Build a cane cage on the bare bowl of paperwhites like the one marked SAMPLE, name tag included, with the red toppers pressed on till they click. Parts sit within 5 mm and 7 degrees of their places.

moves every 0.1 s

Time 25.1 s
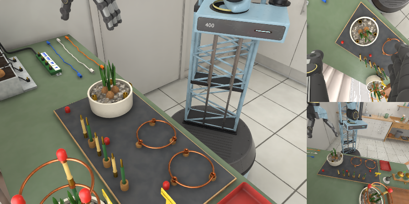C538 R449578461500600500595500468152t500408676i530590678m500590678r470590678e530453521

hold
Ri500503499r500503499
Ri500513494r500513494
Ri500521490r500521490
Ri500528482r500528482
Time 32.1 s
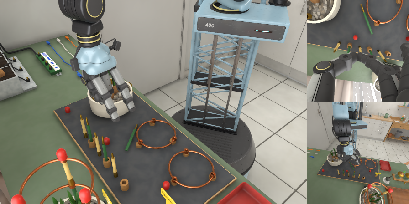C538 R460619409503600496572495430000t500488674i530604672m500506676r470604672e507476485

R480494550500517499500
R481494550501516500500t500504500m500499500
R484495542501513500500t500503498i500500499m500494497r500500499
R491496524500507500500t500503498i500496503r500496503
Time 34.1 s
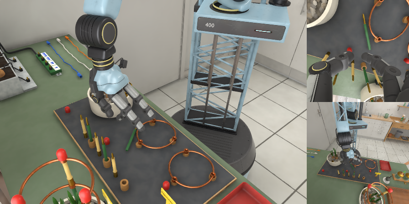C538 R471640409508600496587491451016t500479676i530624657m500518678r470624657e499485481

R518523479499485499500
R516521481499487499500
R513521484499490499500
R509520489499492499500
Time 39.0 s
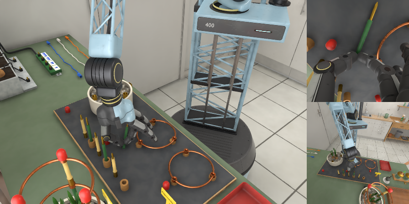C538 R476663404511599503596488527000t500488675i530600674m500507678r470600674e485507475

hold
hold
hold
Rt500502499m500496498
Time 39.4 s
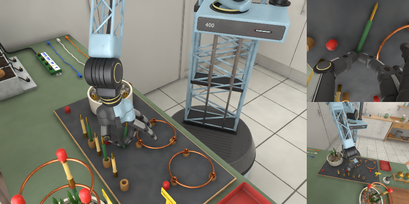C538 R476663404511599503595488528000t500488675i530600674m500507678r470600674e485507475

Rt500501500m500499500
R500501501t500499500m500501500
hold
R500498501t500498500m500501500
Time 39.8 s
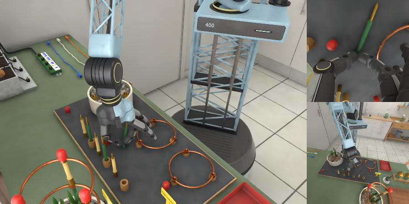C538 R475663404511599503595488528000t500487675i530600674m500509678r470600674e485507475

R500494501t500498500m500501500
R500486500t500495500m500505500
R500481500t500492500i500512493m500509500r500512493
R500485500t500494500i500516490r500516490
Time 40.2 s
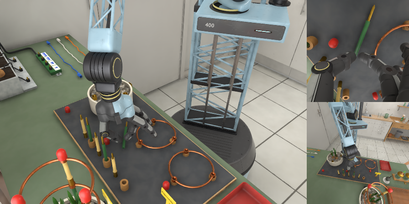C538 R475658404511599503595489528006t500483675i530602673m500512678r470602673e486503477

Ri500518488m500506500r500518488
R500500500500500500500i500514489r500514489
Ri500510492r500510492
R500499501
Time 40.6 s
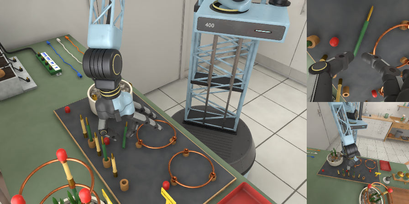C538 R475656405511599503595489528015t500479675i530621660m500518678r470621660e487502477

R500498507500502500500
R500495515500505500500i500502499r500502499
R501492523499509500500
R501491526499511500500
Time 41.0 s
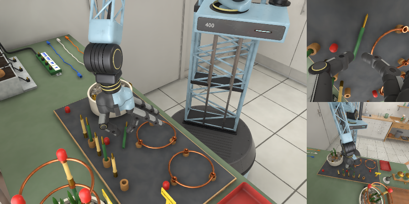C538 R475654410511599502597489521015t500479675i530625657m500518678r470625657e487498481

R501492528500512500500
R501494526500511500500
R501499522500510500500
R501505518500508499500
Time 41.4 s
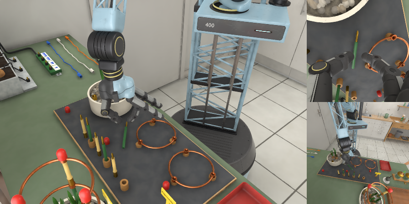C538 R476652421511599500599489505015t500479675i530625657m500518678r470625657e490492487

R500509511500505499500
R500511506500503500500
R500508501
hold
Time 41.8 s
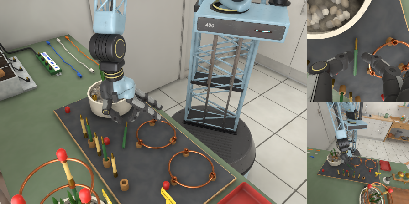C538 R476656424511599499599489499015t500479675i530625657m500518678r470625657e489493488

hold
hold
R500507500501501500500
R500515500
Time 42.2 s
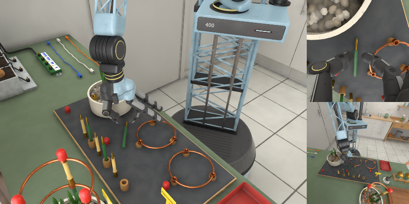C538 R476658424511599499599489499015t500479675i530625657m500518678r470625657e488494487

R500516500501500499500
R500512501
R500507501
R501505500
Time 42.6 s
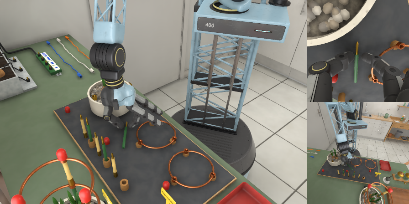C538 R476663424512599500599488499015t500479675i530625657m500518678r470625657e486498485

hold
Rt500500501
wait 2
Rt500502500m500497500
Rt500504500m500495500
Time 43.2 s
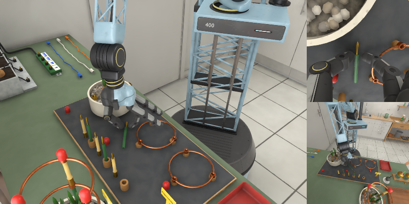C538 R476663424511599500599489499014t500480676i530625657m500517678r470625657e486498484

hold
Rt500504500m500495500
Rt500505500m500495500
Rm500495500
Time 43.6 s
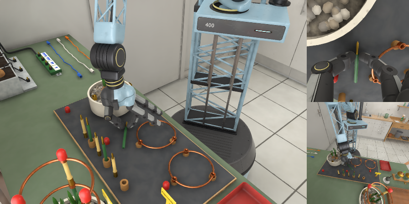C538 R476663424511599500599489499004t500484676i530625657m500511678r470625657e486498484

Rt500505500m500495500
Rt500505500m500496500
Rt500505500
Rt500502499i500499501m500496498r500499501
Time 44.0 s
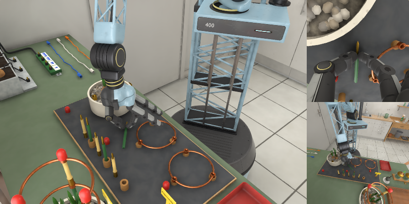C538 R476663424511599500599489499000t500487676i530625657m500509679r470625657e486498484

Rt500504498i500495504m500492496r500495504
Ri500493506r500493506
Rt500505498i500493506m500492497r500493506
R498501500500497500500i500492506r500492506
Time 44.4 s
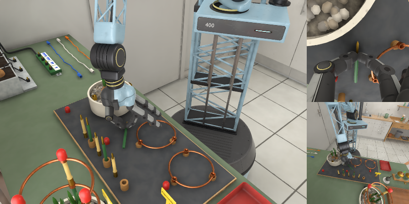C538 R476663424512599500599488499000t500488675i530618662m500506677r470618662e486498484

R493501499500491500500i500492506r500492506
R490501499500486500500i500492506r500492506
R488502499500485500500i500492505r500492505
R488502499500485500500i500494504r500494504
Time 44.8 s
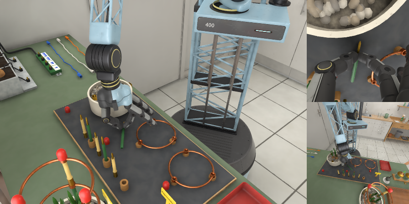C538 R472663423512599502598488518000t500489675i530608670m500507677r470608670e484500486

R488502498500485500500
R490502498500488501500i500496502r500496502
hold
hold
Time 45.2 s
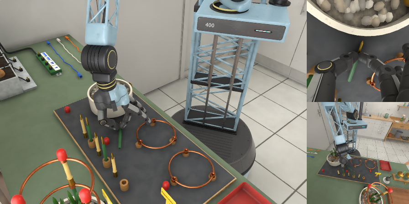C538 R470662423511599504594488531000t500489675i530603672m500509678r470603672e482502487

Ri500497501r500497501
Ri500497501r500497502
Ri500497501r500497501
Rt500501499i500503499m500494497r500502499
Rt500496500i500513493m500501499r500513492
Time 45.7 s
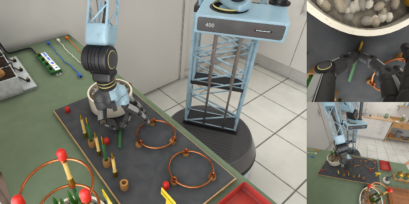C538 R469662423511599504594488531000t500489675i530602673m500509678r470601673e482502487

Rt500491501i500519488m500508500r500520487
R499501500t500491501i500519486m500510501r500519487
R500498500m500510501r500514489
R500494500i500508493r500507494
